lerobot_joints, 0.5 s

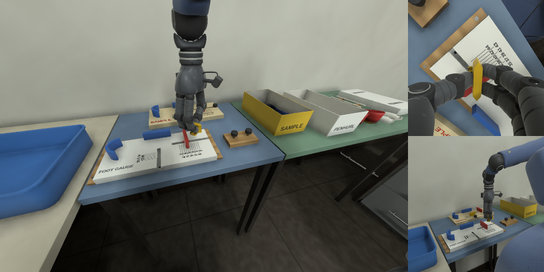R joints 149 24 -115 123 -59 47 45, 530 -23 102, -2 1 -100, -82 57 3, 6, tips 0 -13 175, 15 15 177, -15 15 177. Torso joints 304. Base. Camera 141 -13 335, 80 -9 -59, -11 -99 0
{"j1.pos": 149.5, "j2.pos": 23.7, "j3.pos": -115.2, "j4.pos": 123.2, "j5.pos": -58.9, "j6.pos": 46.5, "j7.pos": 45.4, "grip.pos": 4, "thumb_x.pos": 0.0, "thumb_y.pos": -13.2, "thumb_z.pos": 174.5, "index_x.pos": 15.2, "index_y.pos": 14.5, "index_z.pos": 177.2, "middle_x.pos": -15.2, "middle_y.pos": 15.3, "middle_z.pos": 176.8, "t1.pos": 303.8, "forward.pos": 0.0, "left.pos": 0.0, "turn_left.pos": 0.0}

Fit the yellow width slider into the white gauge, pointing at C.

{"j1.pos": 149.8, "j2.pos": 17.4, "j3.pos": -107.1, "j4.pos": 126.9, "j5.pos": -50.9, "j6.pos": 49.0, "j7.pos": 30.0, "grip.pos": 0, "thumb_x.pos": 0.0, "thumb_y.pos": 10.1, "thumb_z.pos": 162.7, "index_x.pos": 15.2, "index_y.pos": -5.4, "index_z.pos": 168.8, "middle_x.pos": -15.2, "middle_y.pos": -3.6, "middle_z.pos": 168.9, "t1.pos": 303.8, "forward.pos": 0.0, "left.pos": 0.0, "turn_left.pos": 0.0}
